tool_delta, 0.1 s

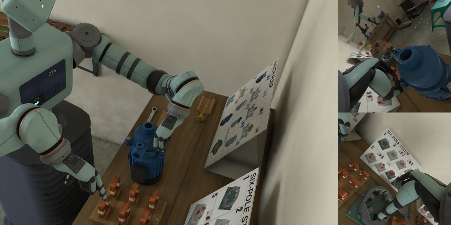R -142 671 465, 0 100 0, 92 0 -39, 61, tips 13 -11 103, 13 89 104, 5 36 62. L 39 759 688, 1 100 0, 52 0 85, 4, tips 15 -27 91, 16 -48 91, 5 -38 54. Base. Camera 938, 5 67 74, 100 -8 0

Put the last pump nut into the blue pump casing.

R500500500500500500499t500501500i500500500m500500500 L501500503504500500497t501496498i501504498m500500501 B500500500
